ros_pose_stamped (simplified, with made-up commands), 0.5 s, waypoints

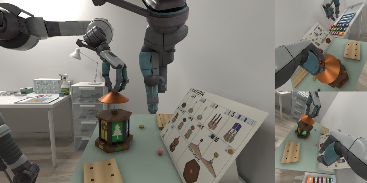R 718 -401 285, 1 0 -100, 26 97 0, 3, tips 22 41 153, 24 75 155, 9 54 93. L 601 -72 265, 0 0 -100, -87 50 0, 17, tips 22 -37 153, 34 -73 155, 9 -75 154. Base. Camera 657 -726 371, 7 98 -18, 100 -7 2
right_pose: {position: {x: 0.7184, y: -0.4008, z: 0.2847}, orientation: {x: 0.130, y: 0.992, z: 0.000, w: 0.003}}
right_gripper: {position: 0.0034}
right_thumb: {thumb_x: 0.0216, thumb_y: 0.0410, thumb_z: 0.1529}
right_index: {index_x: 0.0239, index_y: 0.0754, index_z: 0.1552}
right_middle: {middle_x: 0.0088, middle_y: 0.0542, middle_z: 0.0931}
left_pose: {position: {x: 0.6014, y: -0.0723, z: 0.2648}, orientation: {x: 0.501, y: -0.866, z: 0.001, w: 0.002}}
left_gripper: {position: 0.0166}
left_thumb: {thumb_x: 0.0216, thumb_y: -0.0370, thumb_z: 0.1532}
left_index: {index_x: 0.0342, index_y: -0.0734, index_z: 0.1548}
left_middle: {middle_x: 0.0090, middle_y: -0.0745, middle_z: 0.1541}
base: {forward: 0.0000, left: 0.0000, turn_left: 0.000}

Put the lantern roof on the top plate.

right_pose: {position: {x: 0.7184, y: -0.4009, z: 0.2847}, orientation: {x: 0.130, y: 0.992, z: 0.000, w: 0.003}}
right_gripper: {position: 0.0037}
right_thumb: {thumb_x: 0.0214, thumb_y: 0.0401, thumb_z: 0.1530}
right_index: {index_x: 0.0240, index_y: 0.0760, index_z: 0.1550}
right_middle: {middle_x: 0.0088, middle_y: 0.0542, middle_z: 0.0932}
left_pose: {position: {x: 0.6005, y: -0.0722, z: 0.2510}, orientation: {x: 0.504, y: -0.863, z: 0.008, w: -0.004}}
left_gripper: {position: 0.0018}
left_thumb: {thumb_x: 0.0244, thumb_y: -0.0609, thumb_z: 0.1461}
left_index: {index_x: 0.0316, index_y: -0.0607, index_z: 0.1501}
left_middle: {middle_x: 0.0084, middle_y: -0.0644, middle_z: 0.1493}
base: {forward: 0.0000, left: -0.0001, turn_left: 0.000}
